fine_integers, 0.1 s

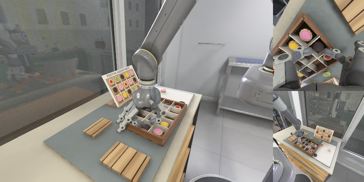R 423 315 52, 0 0 -100, 58 81 0, 33, tips 0 -30 158, 30 116 164, 0 26 160, -30 116 164. Base. Camera 123 677 414, 64 -65 -41, -72 -69 -1
42290,31451,5153,9564,29885,0,3295,0,-3028,15844,3034,11599,16361,0,2597,16023,-3034,11622,16383,0,0,0

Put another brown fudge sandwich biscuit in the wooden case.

42298,31382,5759,9565,29884,1,4251,0,-3484,15852,3034,12048,16063,0,3153,16025,-3034,12022,16083,15,1,-4
